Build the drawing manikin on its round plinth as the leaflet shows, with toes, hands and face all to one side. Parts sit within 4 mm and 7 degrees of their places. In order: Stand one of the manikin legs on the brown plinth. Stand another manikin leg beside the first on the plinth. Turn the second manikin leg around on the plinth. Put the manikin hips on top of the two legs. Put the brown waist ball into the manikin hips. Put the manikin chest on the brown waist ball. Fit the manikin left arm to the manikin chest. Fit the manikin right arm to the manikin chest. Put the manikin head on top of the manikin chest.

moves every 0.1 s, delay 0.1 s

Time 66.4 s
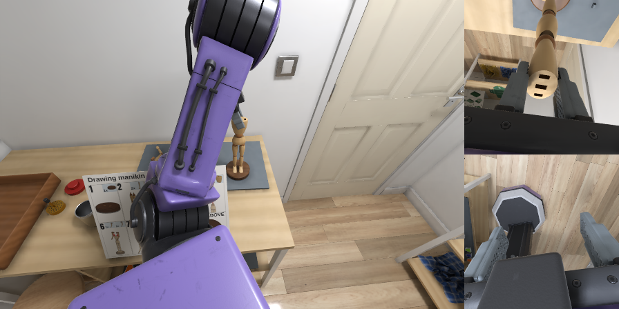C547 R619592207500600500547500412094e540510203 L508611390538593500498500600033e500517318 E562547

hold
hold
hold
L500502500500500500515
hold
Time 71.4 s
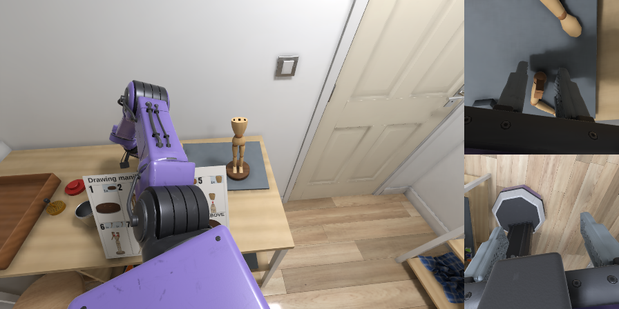C547 R619593207500600500547500412094e540510203 L405676399514597520409505540035e448566352 E562547

L500500500500500500465
hold
hold
hold
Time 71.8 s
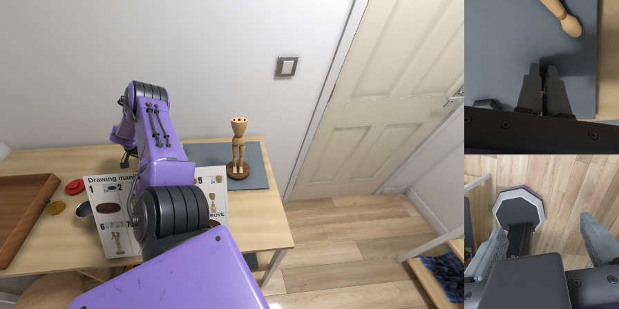C547 R619593207500600500547500412094e540510203 L405676399514597520409505540009e448566352 E562547

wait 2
L500495500
L501489500499500500500
L506479497493498501500
L513471492486496503500
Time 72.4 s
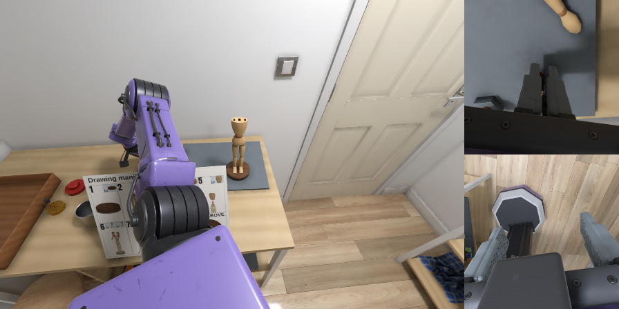C547 R619593207500600500547500412094e540510203 L406673399514597519409506540009e449565352 E562547

L524463488479493504500
L533459484475489504500
L539457482473486504500
L541458480473484503500
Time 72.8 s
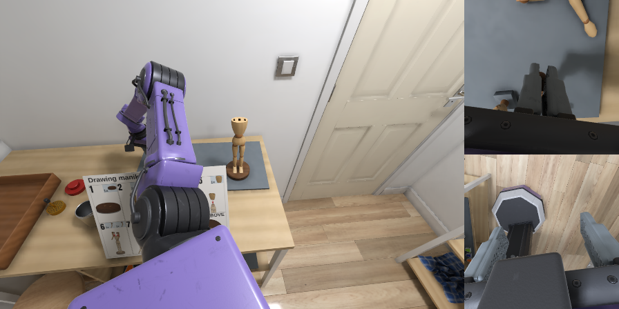C547 R619593207500600500547500412094e540510203 L415659394509599494404510528009e460556353 E562547

L543458479474483503500
L544459479474482502500e528489497
L546459480475482501500
L547459480475482501500
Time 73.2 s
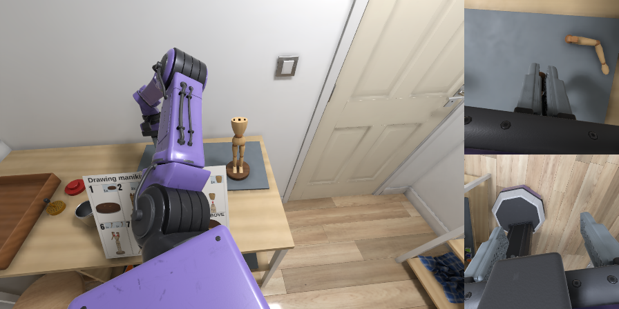C547 R619593207500600500547500412094e540510203 L431644387509593465401511502009e473549353 E562547

L548459480475481500500
L548459480475480500500
L549460480476480499500
L550461481477479498500
